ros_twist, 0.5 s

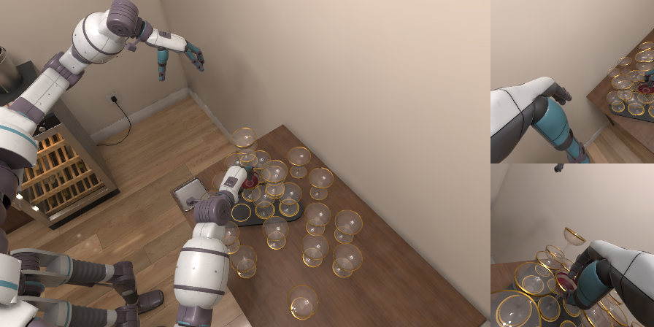R 712 92 136, 30 31 -90, 62 65 44, 28, tips 22 34 153, 29 82 155, 5 82 155. L 620 445 406, 0 0 -100, -100 0 0, 119, tips 21 13 152, 30 -130 154, 6 -130 154. Camera 645 -530 1123, 8 58 -81, 95 -29 -11

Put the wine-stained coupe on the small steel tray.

right_twist: {linear: {x: -0.002, y: 0.002, z: -0.048}, angular: {x: 0.00, y: 0.00, z: 0.00}}
right_gripper: {position: 0.010}
right_thumb: {thumb_x: 0.001, thumb_y: 0.013, thumb_z: 0.000}
right_index: {index_x: 0.000, index_y: -0.018, index_z: 0.000}
right_middle: {middle_x: 0.001, middle_y: -0.016, middle_z: 0.000}
left_twist: {linear: {x: 0.000, y: 0.000, z: 0.000}, angular: {x: 0.00, y: 0.00, z: 0.00}}
left_gripper: {position: 0.119}
left_thumb: {thumb_x: 0.000, thumb_y: 0.000, thumb_z: 0.000}
left_index: {index_x: 0.000, index_y: 0.000, index_z: 0.000}
left_middle: {middle_x: 0.000, middle_y: 0.000, middle_z: 0.000}
